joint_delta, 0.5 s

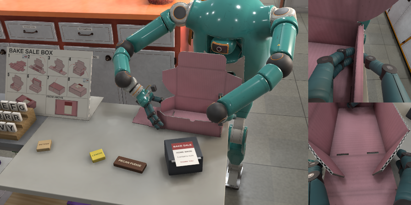R joints 57 59 -31 91 110 -71 19, 505 -156 784, -7 77 -64, 100 9 1, 126, tips 0 -81 141, 12 81 142, -12 84 141. L joints 104 31 -91 51 131 -109 -39, 447 88 793, -78 -2 -62, -11 99 11, 11, tips 0 8 145, 12 -17 147, -12 -22 147. Torso joints 390. Base. Camera 1543 291 1600, -75 -36 -55, -40 91 -5

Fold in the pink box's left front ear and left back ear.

R525526486497477465517500t500497499i500503498m500500500 L479498516477513477455490t500486493i500513495m500512496 B500500500
